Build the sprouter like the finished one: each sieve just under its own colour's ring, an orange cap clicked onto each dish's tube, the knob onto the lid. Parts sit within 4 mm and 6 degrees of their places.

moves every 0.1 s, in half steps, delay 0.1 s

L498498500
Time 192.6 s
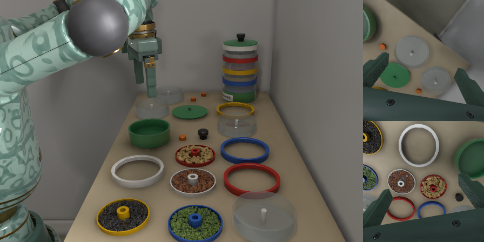C523 R476567458499600500466500594110e468517386 L451567560501600499466501594110e389530593

R498500500 B501500499
B503500495
L500500500 B507500491
B510500486
B513500482
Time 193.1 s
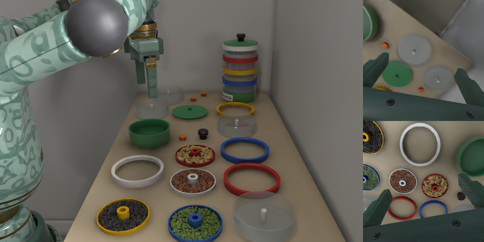C523 R478567457500600500468500595110e469517385 L454567558501600499468501595110e392530593

B516499478
B518499475
B520499472
B522499470
R500498500 B523499468
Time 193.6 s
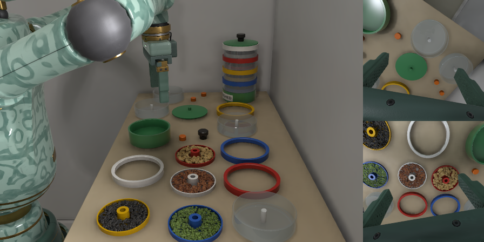C523 R486567448499600500477500597110e471517378 L472567552500600499477501597110e412530592

B523499467
B524499467
B523499468
B522499469
B521500471
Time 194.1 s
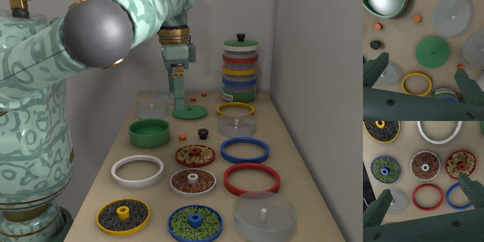C523 R497567435499600500490500599110e472517367 L497567539500600499490501599110e445530586

B519500473
B517499476
B514499480
B511500484
B508500489
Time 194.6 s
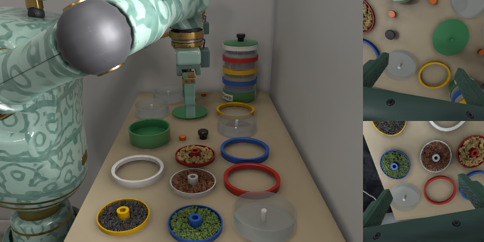C523 R503567425499600500498500600110e472517360 L512567530500600500498500600110e463530581

B505500494
hold
hold
hold
hold
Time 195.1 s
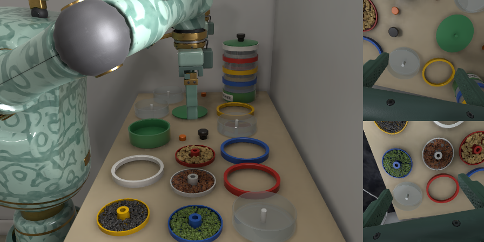C523 R504567425499600500499500600110e473517359 L513567529500600499499501600110e466530580

hold
hold
R498500500 L498500500
Re500494500 Le498496500
R500502500 L500502500
Re496484500 Le496488499
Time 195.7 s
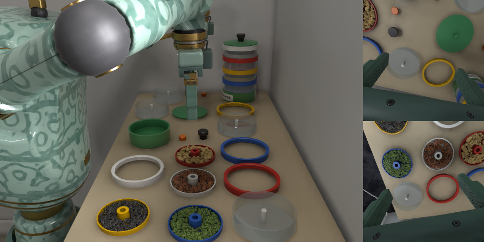C523 R504567425499600500499500600110e473516359 L514567529500600499499501600110e466530580

Re496482500 Le494486499
Re494478501 Le492482499
Re496482502 Le494486499
Re496484502 L498502500e494486499
R502498500e496482500 Le494484499
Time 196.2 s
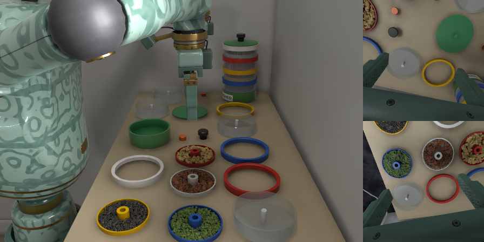C523 R504568425499600500499500600110e471511360 L514567529500600499499501600110e464525580

Re496484500 L498498500e494486499
Re496484500 Le494486497
Re496480502 L498498498e494484497
R498498500e496478502 L498498498e494482497
R498498498e496484502 Le494486499
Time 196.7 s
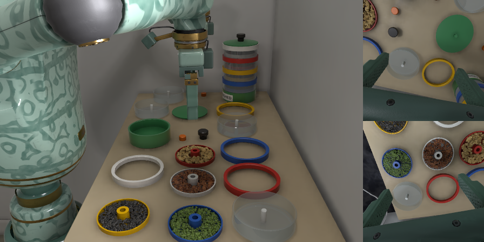C523 R504567425499600500499500600110e471505360 L513567529500600499499501600110e462521579

Re498490500 L498498500e496490499
R500498500
L500498500
hold
hold
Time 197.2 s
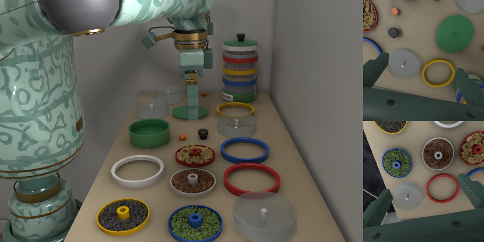C523 R504567425499600500499500600110e470504360 L513567529500600499499501600110e462520579

hold
R497510492500500500460 L487506508500500500460
R496526482500500500460 L470520518500500500460
R492548469500500500460 L449538528500500500460
R491566457500500498478 L430550539500500500466
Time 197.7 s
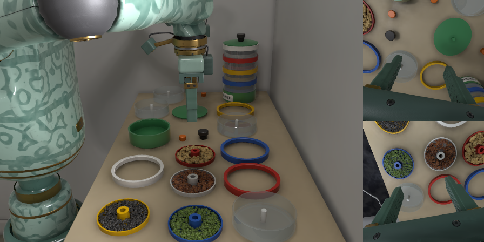C523 R503571422499600500499500600070e470506359 L509570531500600499499501600070e459521581

R490580449 L421558546
R491584447 L417560548
R491584447 L417562548
R489584445 L417562548
R489580447 L417562547
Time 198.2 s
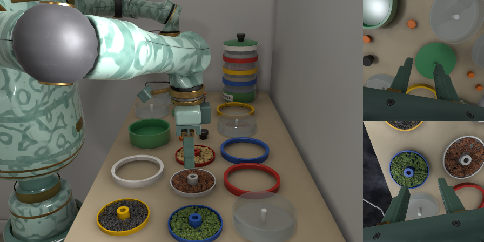C523 R501596407500600500499500600048e463519348 L486588545501600499499501600036e435527596

R490574451 L417560547502502502500
R494556465 L419560546
R497536476 L425556544
R499514490 L442542535
L463528523
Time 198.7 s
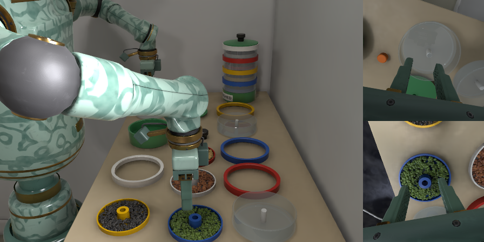C523 R499609398500600500499500600048e459525345 L467604556500600500500500600036e415525601

L481512510
hold
R500500500
L500500500
R500500500 L502502500
R508510499 L510514501
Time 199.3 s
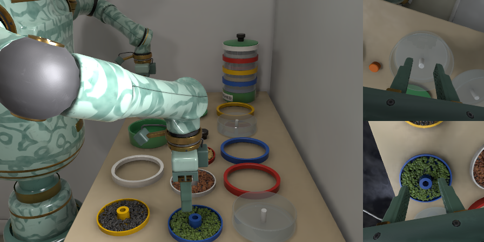C523 R499609398500600500499500600048e459525345 L464605557500600500500500600036e413525602

R516524500 L518528502
R522540501 L522546501
R520548502 L522554501
R512544501 L512550501
R504534500 L502538500
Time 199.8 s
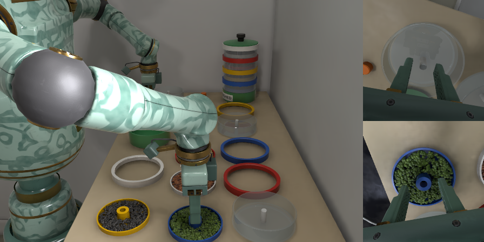C523 R504619399500600500499500600048e463530349 L470617558500600500500500600036e421530600

R500518498 L498520500
hold
L500500500
R498500500500500500474 L500498500500500500473
hold
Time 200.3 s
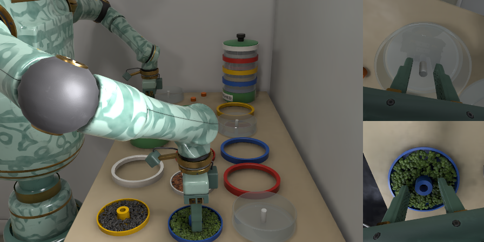C523 R504622399500600500499500600048e463532349 L470620558500600500500500600036e421531600

hold
hold
hold
R500498500500500500495 L500486498500500500497
L499472494
L503454475
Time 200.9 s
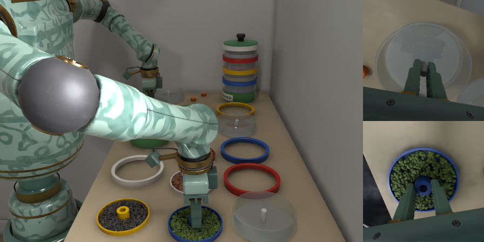C523 R504622399500600500499500600026e463532349 L470617557500600500500500600011e421530600

L504442453
L506444433
L508452420
L510468414e568514480
L508482416
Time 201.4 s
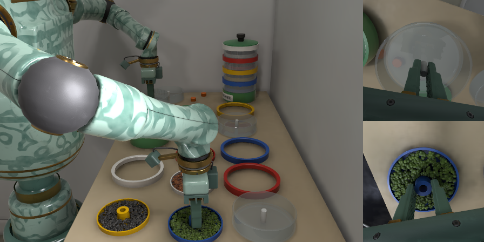C523 R504622399500600500499500600026e463532349 L471605542500600500500500600011e427532598

L504490437
L501496460498500498500
L500498482
L499500494
hold
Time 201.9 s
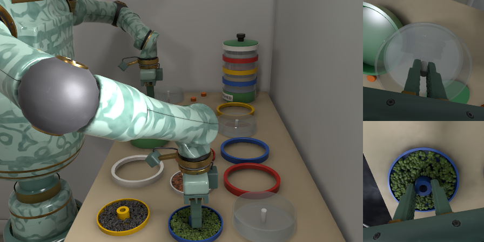C523 R504622399500600500499500600026e463532349 L472603530500600500500500600011e440535593

hold
L499498488
L498498470
L499498442
L500500417
L499500407
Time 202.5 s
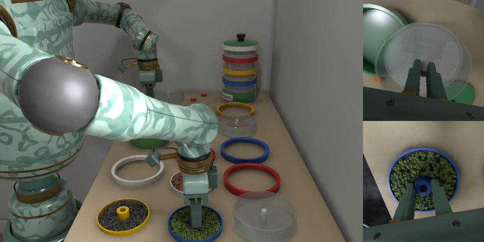C523 R504622399500600500499500600026e463532349 L472603521500600500500500600011e450538586

L499502411
L498508432
L496516454
L497520478
R498496500 L499520494
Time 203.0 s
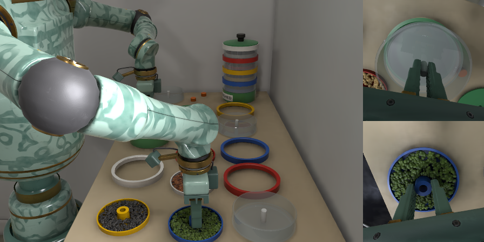C523 R504622399500600500499500600026e463532349 L472606503500600500500500600011e463543574

R498484502 L498516500
R497468506 L498512502
R488452530 L500506502
R477444557 L500502500500500500531
R469450578 L498500500
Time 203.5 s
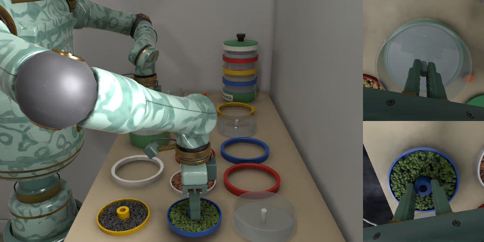C523 R502614403500600500499500600026e464527350 L472610503500600500500500600011e462545574

R465464589
R461472595500500500500
R462476597 L500498500
R462476597 L500492500
R462476597 L500484500
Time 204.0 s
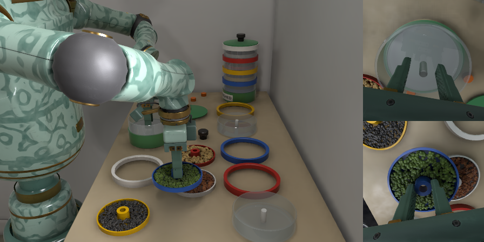C523 R494606425500600499500501600026e472526360 L472610503500600500500500600042e462545574

R461476595 L504464501
R461476595 L515448506
R462478597 L543448519
R462480597 L573460533
R462484597 L594476543
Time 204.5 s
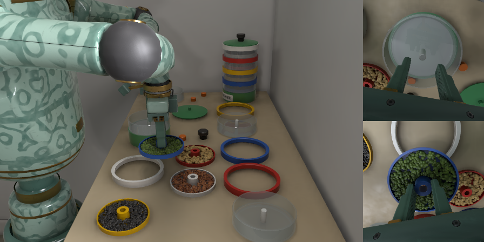C523 R482599453500600500499500600026e483525386 L478599506500600500500500600042e462536576

R462488597 L600490546
R463494595e506514594 L600504546
R465496589e501516587 L598512544
R472498566 L594520543
R483498542 L588524540502500500500
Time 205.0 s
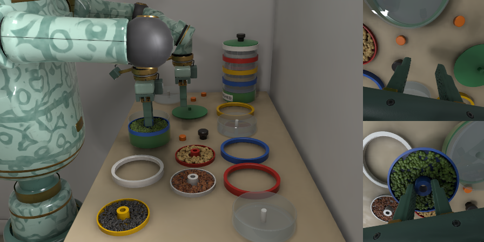C523 R472597478500600499500501600026e485528409 L505599518500600499500501600042e463537575

R492498519 L568522530
R497500504 L542516517
L519508508
hold
hold
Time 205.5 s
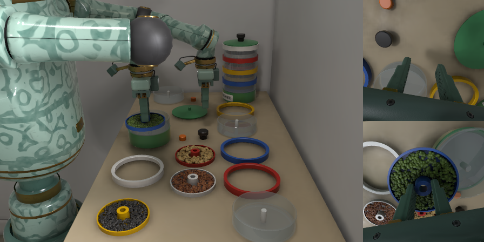C523 R471597482500600500499500600026e484528412 L518603523499600500500500600042e466539572

L498500500
hold
hold
R499498510
R499498524
R500498546
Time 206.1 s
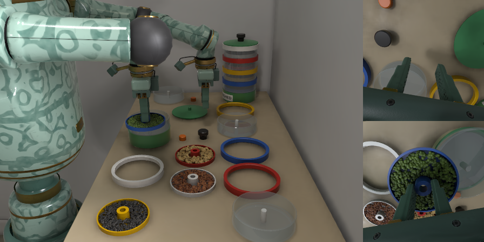C523 R471597483500600500500500600026e484528414 L518603523500600500500500600042e465539572

R500500564
R499500573
R499504571
R499510555
R500516534
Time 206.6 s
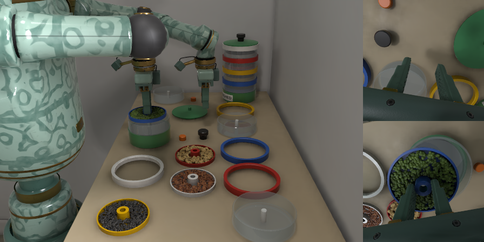C523 R471597499500600499500501600026e481528428 L518603524500600500500500600042e465539572

R500520516
R500522504
R500528500e496524500
R500532500e494528501
R500532498
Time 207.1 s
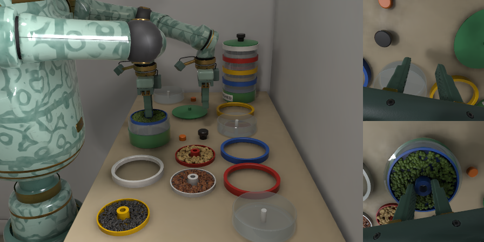C523 R471603504500600500499500600026e478533433 L518603523500600500500500600042e465539572

R500528498
R498518498
R498508500500500500520
hold
L500500500
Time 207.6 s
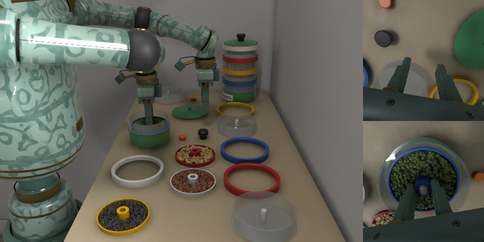C523 R471609503500600500499500600041e477537433 L518603523500600500500500600042e465538572

hold
R500496500
R500492500
R500484500500502498500
R500470496500508498500
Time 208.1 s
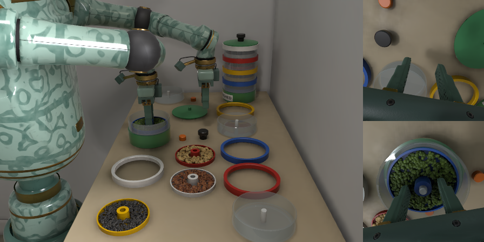C523 R471609504500600500500500600046e477536433 L518603523500600500500500600042e465538572

R501456492500518500484
R507454479500526502500
R516458466500532500500
R523468455500536500500
R524480449500536500500
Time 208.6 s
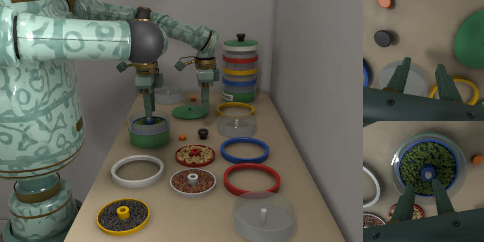C523 R474598498500600500521500598030e481530425 L518603523500600500500500600042e465538572

R525490444500536500500e515506442
R527494444500536500500
R534498449500536500500
R543498458500536500500
R550500468500536500500
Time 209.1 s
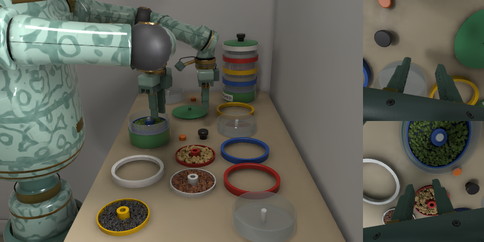C523 R482596484500600500553499585030e484531411 L518603523500600500500500600042e465539572

R555500475500536500500
R559498485500536500500
R562498492500536500500
R562500496500534500500
R560500497500534498500
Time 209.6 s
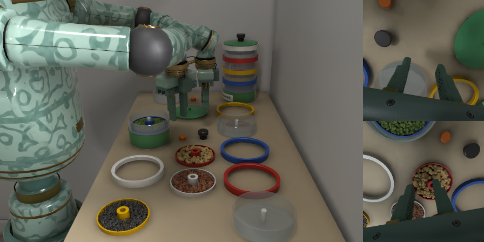C523 R498596480500600500578500563030e484532409 L518603523500600500500500600042e465539572

R560502495500536498500
R561506490500536498500
R559512485500536498500
R556514479500536498500
R553516475502536500500e497518504
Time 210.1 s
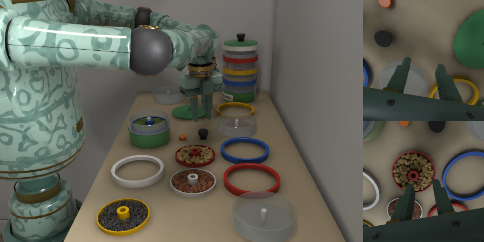C523 R513598478500600499593500537030e484533412 L518603523500600500500500600042e465539572

R551516474502534500500e495520505
R541514477500528498500
R530510482500522498500
R515506490500512498500
hold
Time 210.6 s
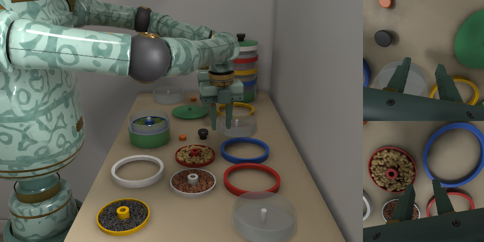C523 R525603471500600500600500508030e483536413 L518603523500600500500500600042e465538572

R500500500
hold
hold
L488502487
L476508473
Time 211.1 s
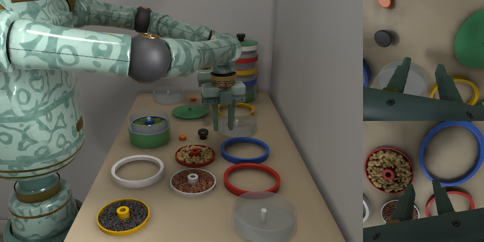C523 R526603471500600500600500507030e483536414 L517603523500600500500500600042e465539572

L458516451
L441520433
L434522423
L436524425
L449518444498500500500
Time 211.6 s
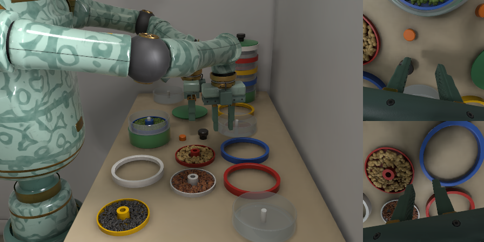C523 R526603471500600500600500508030e483536413 L505608508500600501500499600042e467541569

L467510464
L484504484
L493502495
hold
hold
L500512500
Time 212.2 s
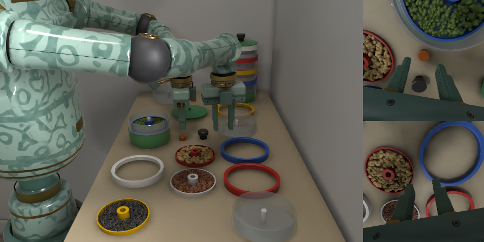C523 R526603471500600500600500508030e483536413 L499611501500600500500500600042e468544565

L500526500
L498538500
L498544502
L498540500
L498530500
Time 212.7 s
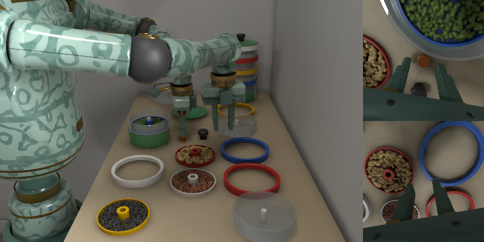C523 R526603471500600500600500508030e483536413 L499618501500600500500500600042e467548564

L498516500
hold
hold
L500500498500500500460
L500500500500500500460
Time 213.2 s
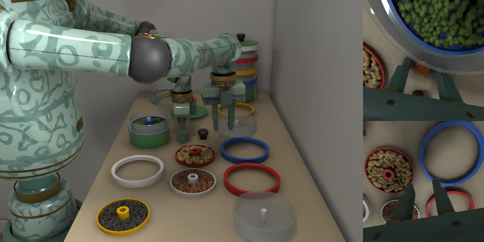C523 R526603471500600500600500508030e483536413 L498622501500600500500500600042e467550564

L498498500500500500467
L498498500
L500496500
L500486500
L500470500
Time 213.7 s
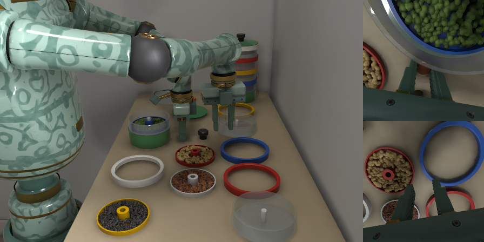C523 R526603471500600500600500508030e483536413 L499622501500600500500500600021e467550564

L500442500
L496418499
L486408500
L472410501
L446434505
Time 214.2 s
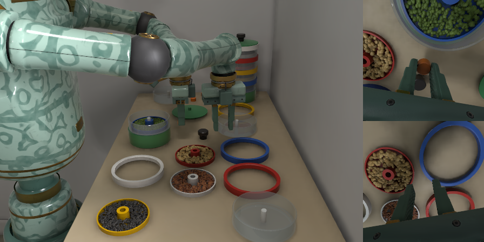C523 R526603471500600500600500508030e483536413 L497606501500600500500500600021e468541567

L420462506
L408484505
L410494505e483504522
L432500504
L456500503
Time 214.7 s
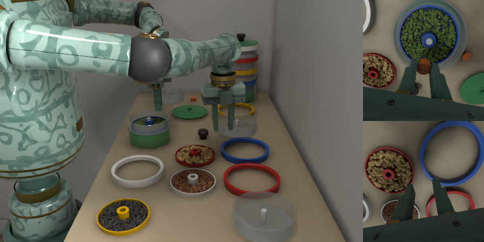C523 R526603471500600500600500508030e483537413 L476596503500600500500500600021e465536574

L476500501
hold
hold
hold
R500502498500488500500 L500506500
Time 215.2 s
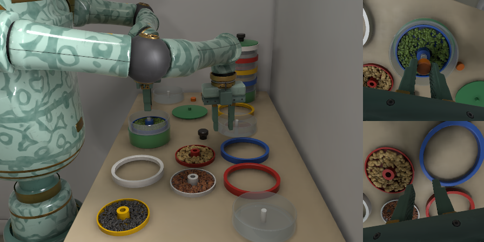C523 R526603471500600500600500508030e483536413 L472597503500600500500500600021e464536574

R502508498500476500500 L500514500
R502512498500470500500 L498522498
R502512498500468500500 L498526498
R502512498500468500500 L498526500
R502512498500468500500 L500522500
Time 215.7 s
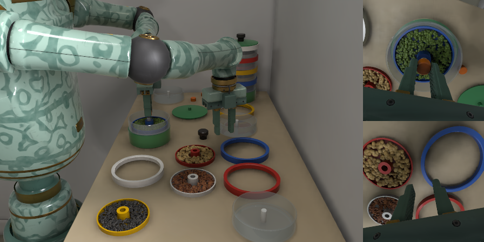C523 R526605471500600500595500531030e483537414 L472602503500600500500500600021e464538574

R501512496500466500500 L500520500
R503512496500466500500 L498518500
R504510498500470500500 L498518500
R502510500500474500500 L498520500
R502506498500484500500
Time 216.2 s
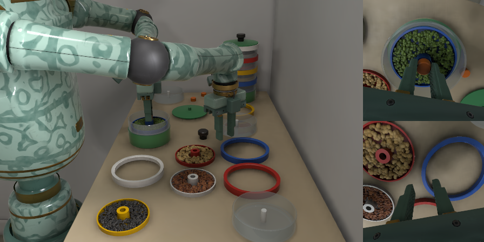C523 R527609470500600500581500559030e482538415 L472605503500600500500500600021e463541574

L498518500
L498506500
L498496500
L498494500
hold
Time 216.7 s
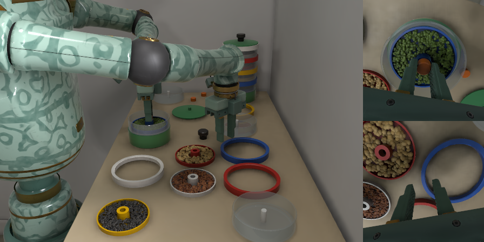C523 R527609470500600500579500561030e482538414 L472605503500600500500500600021e463541574

R498498500
hold
R500502500
R503514494 L498498500
R504528487 L496500500
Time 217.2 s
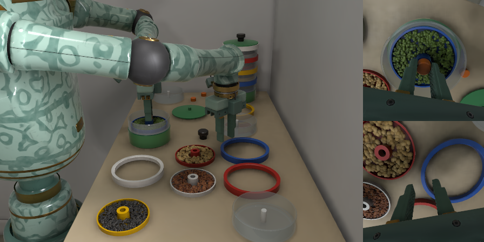C523 R528610470500600500579500561030e482538415 L472605503500600500500500600021e463541574

R506544485 L496502500
R508554485 L498500500500500500521
R505550491
R501538496
R500520498 L498500500
